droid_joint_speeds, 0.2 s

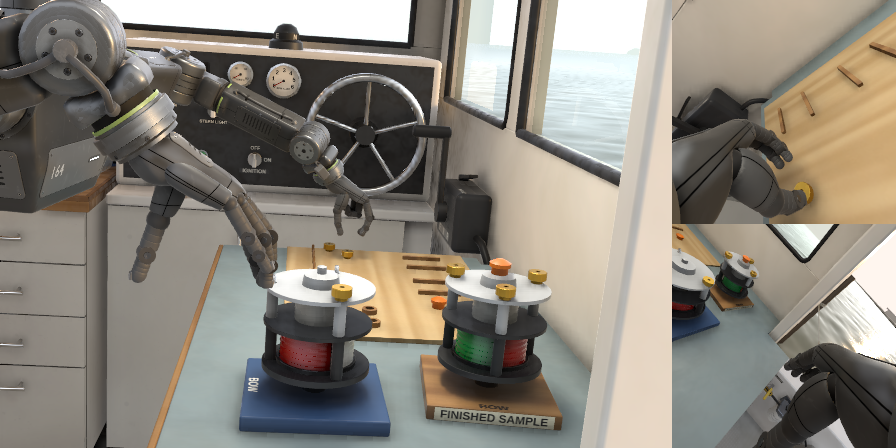R joints 135 100 -116 111 95 -73 -7, 423 -439 269, 0 0 -100, 94 34 0, 81, tips 13 -10 103, 18 89 104, 3 90 105, -11 90 102, -24 88 86. L joints 80 90 -102 91 65 -36 40, 461 566 73, 0 -1 -100, -92 -39 1, 32, tips 13 -17 105, 20 -62 105, 5 -62 105, -8 -34 55, -18 -33 50. Torso joints 774. Base. Camera 596 -1068 467, -10 97 -23, 99 12 7

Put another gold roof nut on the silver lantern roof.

[0.00, 0.00, 0.00, 0.00, 0.00, 0.00, 0.00, 0.00, 0.000, 0.000, 0.000, 0.000, 0.000, 0.000, 0.000, 0.000, 0.000, 0.000, 0.000, 0.000, 0.000, 0.000, 0.000, -0.03, -0.01, 0.01, -0.04, 0.02, 0.01, -0.02, 0.60, 0.000, 0.000, 0.000, 0.000, 0.000, 0.000, 0.000, 0.000, 0.000, 0.000, 0.000, 0.000, 0.000, 0.000, 0.000, 0.000, 0.000, 0.000, 0.00]
